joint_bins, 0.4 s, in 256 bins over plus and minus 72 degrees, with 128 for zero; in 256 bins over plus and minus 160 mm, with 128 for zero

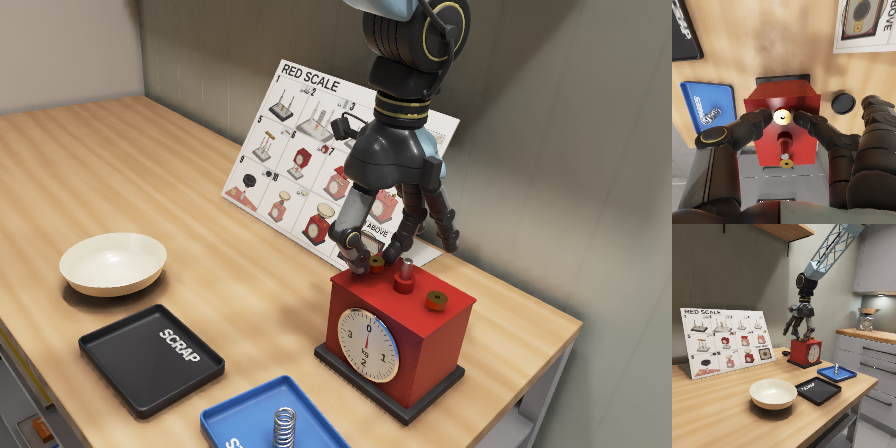R joints 37 39 1 92 -1 50 -4, 643 -429 155, 0 1 -100, 85 -52 -1, 27, tips 0 -28 176, 30 106 171, 0 23 177, -30 107 171. Torso joints 516. Camera 72 -541 514, 84 25 -49, 34 -94 9

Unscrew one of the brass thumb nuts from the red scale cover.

119 128 115 128 139 128 175 33 128 132 129 128 135 122 128 124 128 128 135 121 128
